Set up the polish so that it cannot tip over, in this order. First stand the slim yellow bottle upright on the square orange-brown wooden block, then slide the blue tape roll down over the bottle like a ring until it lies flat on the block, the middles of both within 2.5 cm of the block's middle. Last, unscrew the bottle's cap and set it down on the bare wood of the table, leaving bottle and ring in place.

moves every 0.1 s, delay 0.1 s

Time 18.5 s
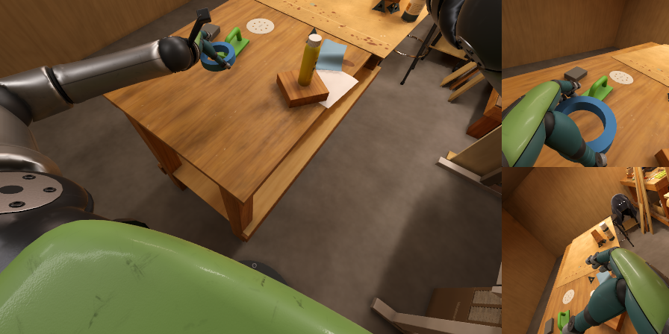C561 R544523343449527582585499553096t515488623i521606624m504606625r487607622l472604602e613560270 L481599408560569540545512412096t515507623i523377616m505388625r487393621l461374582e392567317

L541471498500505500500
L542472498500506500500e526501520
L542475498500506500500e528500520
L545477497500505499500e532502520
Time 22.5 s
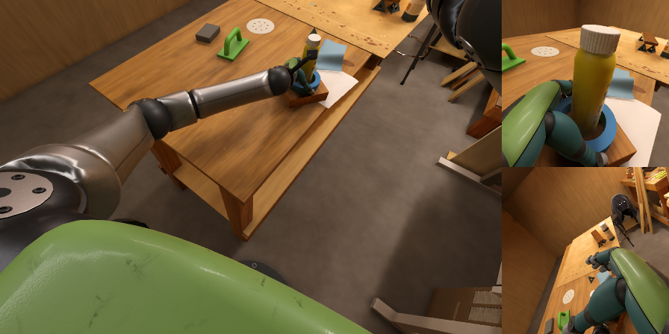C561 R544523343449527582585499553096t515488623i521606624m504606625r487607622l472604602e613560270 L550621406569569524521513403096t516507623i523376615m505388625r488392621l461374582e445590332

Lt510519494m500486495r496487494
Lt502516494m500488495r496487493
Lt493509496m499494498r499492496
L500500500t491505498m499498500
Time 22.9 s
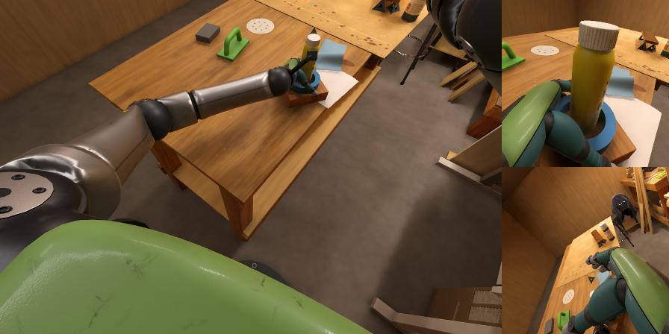C561 R544523343449527582585499553096t515488623i521606624m504606625r487607622l472604602e613560270 L550622406568569524521513403096t527524618i523376615m505373620r484377614l461374582e446591332

Lt493503498m499501501r501499500
Lt496503499
Lt498502499
hold
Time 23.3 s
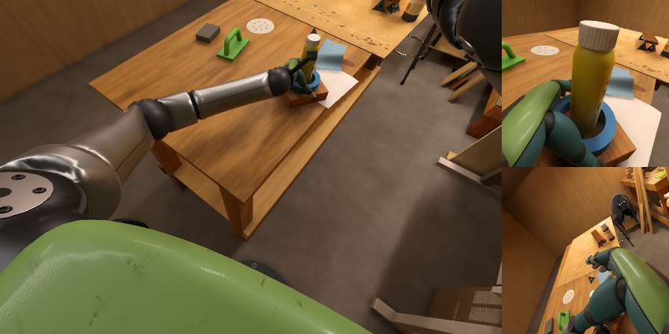C561 R544523343449527582585499553096t515488623i521606624m504606625r487607622l472604602e613560270 L550622406569569524521512403096t518529615i523375615m504371620r485372612l461374582e445591332

Li500499499
hold
R500501501t500502501i500498501m500497500r500497500l500498501 L500499500
R502507504500499500500t500504501m500499500r500496500 L500492500t500503498i501497498
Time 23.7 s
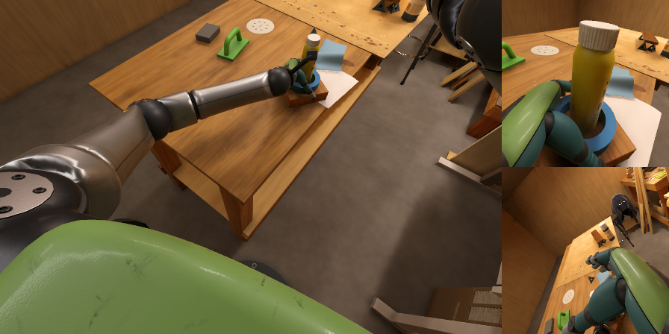C561 R544523343449527582585499553096t515488623i521606624m504606625r487607622l472604602e613560270 L550622406568569524521512403096t517527616i523377616m504371620r485372612l461374582e445591332

R504514509500498500500t500513503i500493502m500496500l500498501 L500482500e497490506
R507521514501497501500t500503501i500498501m500499500 L500473500
R508526517501497501500t500499500m500498500 L500466500
R510533521501496501500t500495499e507523483 L498458500i500498499
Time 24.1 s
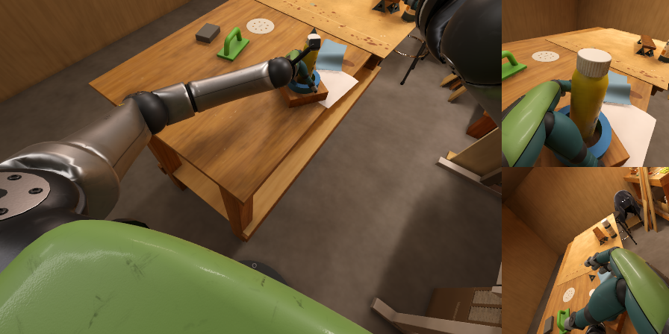C561 R546530348447526580583499556091t515496625i521601626m504603625r488603622l472602603e614565267 L550613406568569524521513403096t517530615i524376615m504371620r485372612l461374582e444587334

R511538524501495501500e507523481 L496452500
R512540525501494501500e505524481 L495450500i500499499
R512541526501494501500e502522484 L496451500500503501500
R512542527501495501500e500520486 L497460501501508504500
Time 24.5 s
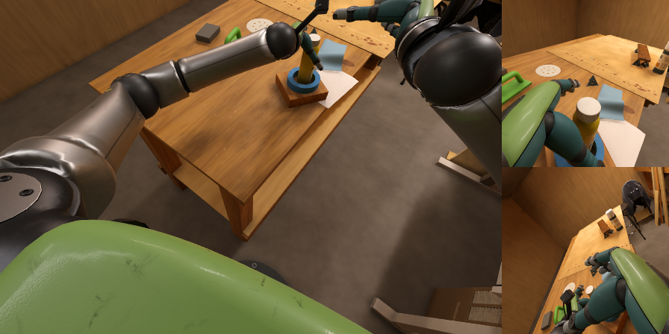C561 R550546358440524576578499562095t515492624i521602625m504603625r487603622l472602603e617576259 L548592405568569524520513403096t517530614i524375614m504371620r485372612l461374582e442579338

R512541527501495501500e498518489 L498471501502512507500
R512541526501495501500e497515492 L500481502503514508500
R512541527501495501500 L500487502504515509500
R512541527501495501500 L501490502504515509500
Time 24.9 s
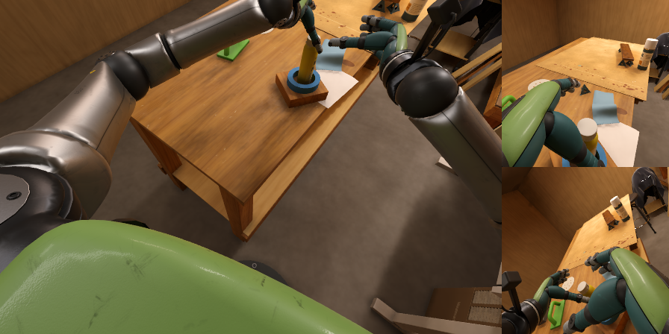C561 R555565370434522572573499568096t515492624i521602625m504603625r487603622l472602603e616583254 L548580406564576514501518402096t517530614i524375614m504371620r485372612l461374582e440569341

R512541527501494502500 L501492502503515509500
R512541527501494502500 L501493502503515509500
R512541527500495501500e492501509 L501493502504515508500e501484503
R511540526500496501500e492497513 L501495501504515508500
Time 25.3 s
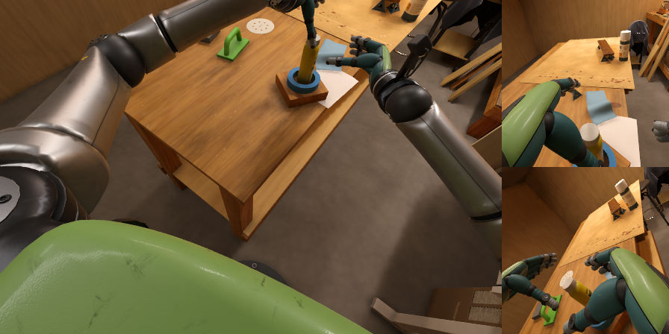C561 R559581380428519566567500574096t515492624i521602625m504603625r487603622l472602603e613588255 L548578406556583506479521405096t517530614i524375614m504371620r485372612l461374582e439563343

R511537525501496501500 L500495502504515508500
R510531522501496501500 L502496501504514508500
R508527519500497500500 L502496501504515509500
R506519514500498500500 L502497501503515509500
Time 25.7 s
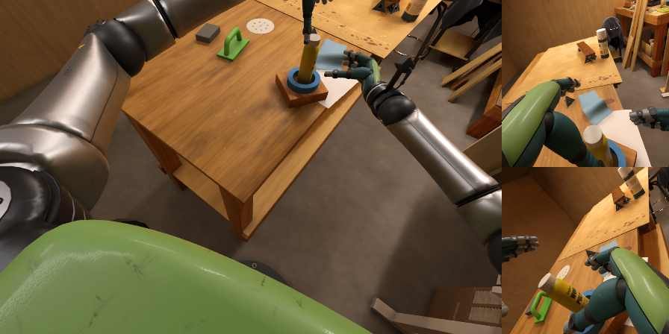C561 R564597391423518561562500578096t515492624i521602625m504603625r487603622l472602603e609586261 L548576406546589500455523413096t517530614i524375614m504371620r485372612l461374582e441557344

R504514509500498500500 L502496501503515509500
R503507504 L502497501504515509500
L502497501504514508500
L502498500504514508500
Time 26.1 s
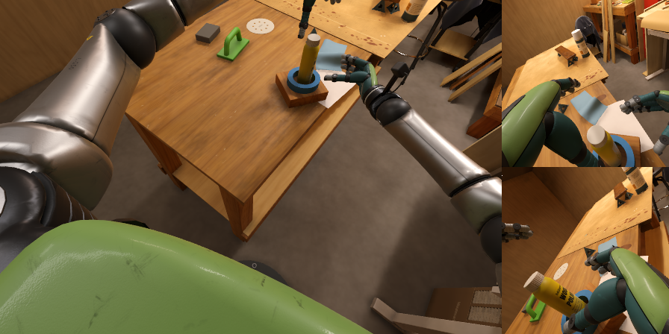C561 R566603395421518559560500580096t515492624i521602625m504603625r487603622l472602603e606584265 L548574407530595495431518430096t517530614i524375614m504371620r485372612l461374582e447554345

L502498500504515509500
L502498500504515509500
L502499501503514509500
L502498501503514509500
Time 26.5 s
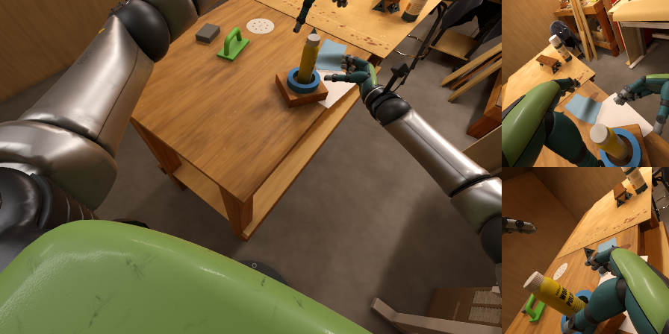C561 R566603395421518559560500580096t515492624i521602625m504603625r487603622l472602603e607584265 L548574407516599496416512448096t517530614i524375614m504371620r485372612l461374582e455550345

L503499500504514508500
L502499500503512507500
L501499500502510506500
L501499500502507504500
